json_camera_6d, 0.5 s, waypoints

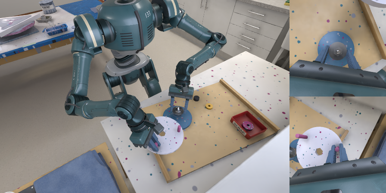R 42 183 612, 45 73 52, -39 68 -62, 12. L 167 65 823, -6 92 38, -95 -17 25, 55. Base. Camera 722, -6 -70 -72
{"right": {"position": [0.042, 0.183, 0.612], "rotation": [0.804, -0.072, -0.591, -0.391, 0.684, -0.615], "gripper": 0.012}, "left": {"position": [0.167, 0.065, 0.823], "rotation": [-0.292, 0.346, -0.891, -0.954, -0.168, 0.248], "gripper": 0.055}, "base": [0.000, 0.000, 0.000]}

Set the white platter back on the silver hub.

{"right": {"position": [0.042, 0.183, 0.612], "rotation": [0.803, -0.071, -0.592, -0.391, 0.687, -0.612], "gripper": 0.000}, "left": {"position": [0.167, 0.065, 0.823], "rotation": [-0.292, 0.347, -0.891, -0.954, -0.167, 0.248], "gripper": 0.068}, "base": [0.000, 0.000, 0.000]}
